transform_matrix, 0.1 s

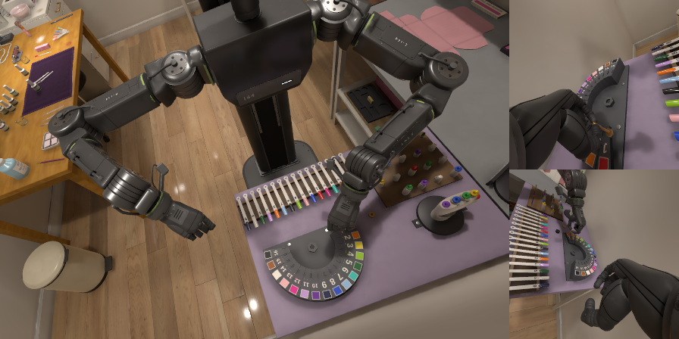R 425 -294 214, 0 0 -100, 67 74 0, 10, tips 15 23 91, 15 56 91, 5 37 62, -8 34 55, -18 32 50. L 499 31 77, 1 -6 -100, -66 75 -5, 0, tips 15 -30 90, 16 -45 92, 5 -36 59, -9 -34 53, -18 -33 48. Base. Camera 684 -107 809, -51 -2 -86, 30 93 -20
right matrix: -0.740 0.673 -0.002 0.425 0.673 0.740 -0.003 -0.294 -0.001 -0.004 -1.000 0.214; gripper: 0.010; thumb: 0.015 0.023 0.091; index: 0.015 0.056 0.091; middle: 0.005 0.037 0.062; ring: -0.008 0.034 0.055; little: -0.018 0.032 0.050
left matrix: -0.754 -0.657 0.010 0.499 -0.656 0.752 -0.057 0.031 0.031 -0.050 -0.998 0.077; gripper: 0.000; thumb: 0.015 -0.030 0.090; index: 0.016 -0.045 0.092; middle: 0.005 -0.036 0.059; ring: -0.009 -0.034 0.053; little: -0.018 -0.033 0.048
base: 0.000 0.000 0.000

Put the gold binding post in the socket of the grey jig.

right matrix: -0.740 0.673 -0.002 0.425 0.673 0.740 -0.003 -0.294 -0.001 -0.003 -1.000 0.214; ring: -0.008 0.034 0.056
left matrix: -0.718 -0.696 0.003 0.523 -0.695 0.717 -0.056 -0.027 0.037 -0.042 -0.998 0.077; thumb: 0.015 -0.032 0.089; index: 0.016 -0.042 0.091; little: -0.017 -0.033 0.048
